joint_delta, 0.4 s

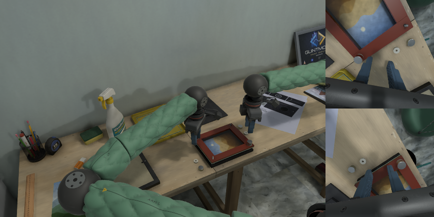R joints 90 40 -83 125 93 -95 20, 596 -66 84, 0 0 -100, -91 42 1, 33. L joints 94 49 -89 121 94 -92 -69, 649 163 84, 0 0 -100, -63 78 0, 33. Torso joints 448. Camera -35 563 844, 75 -29 -60, -42 -90 -9

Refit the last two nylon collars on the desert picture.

R483522486459470512234500 L483548491559481510713500 T501
